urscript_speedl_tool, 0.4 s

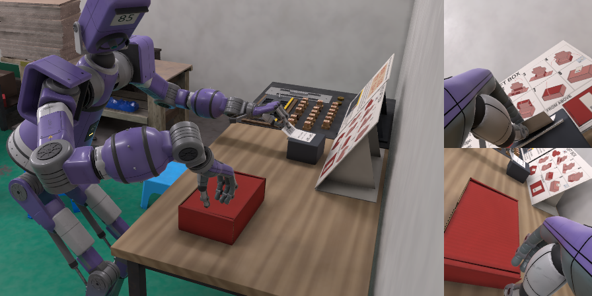R 0 621 1001, 0 100 0, 69 0 72, 26, tips 15 26 125, 21 67 125, 4 67 126, -13 68 122. L 263 664 1589, 74 58 -35, -52 82 24, 0, tips 15 -41 124, 17 -52 125, 6 -45 63, -10 -43 56. Base. Camera 764, 2 43 90, 100 -4 0

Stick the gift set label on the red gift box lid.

speedl(in_tool([0.000, 0.000, 0.000, 0.00, 0.00, 0.00]), a=5) # right
rq_move(186) # right
set_thumb([0.000, 0.000, 0.000]) # right
set_index([0.000, 0.000, 0.000]) # right
set_middle([0.000, 0.000, 0.000]) # right
set_ring([0.000, 0.000, 0.000]) # right
speedl(in_tool([0.030, -0.121, -0.087, 0.00, 0.00, 0.00]), a=5) # left
rq_move(254) # left
set_thumb([0.000, 0.000, 0.000]) # left
set_index([0.000, 0.000, 0.000]) # left
set_middle([0.000, 0.000, 0.000]) # left
set_ring([0.000, 0.000, 0.000]) # left
set_base([0.000, 0.000, 0.000])
